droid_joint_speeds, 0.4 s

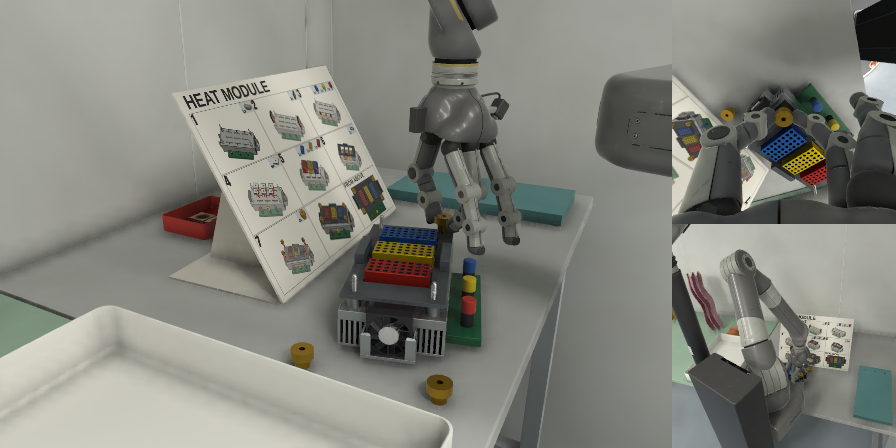R joints -62 37 -51 142 59 35 136, 376 83 96, 0 0 -100, -98 21 0, 19, tips 0 -22 175, 30 94 176, 0 20 178, -30 94 176. Torso joints 846. Base. Camera -68 699 361, 69 -63 -35, -68 -73 0

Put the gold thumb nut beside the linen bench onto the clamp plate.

[0.00, 0.00, 0.00, 0.00, 0.00, 0.00, 0.00, 0.80, 0.000, -0.047, 0.010, 0.000, 0.015, -0.009, 0.000, 0.057, 0.014, 0.000, 0.018, -0.009, 0.000, 0.000, 0.000, 0.000]
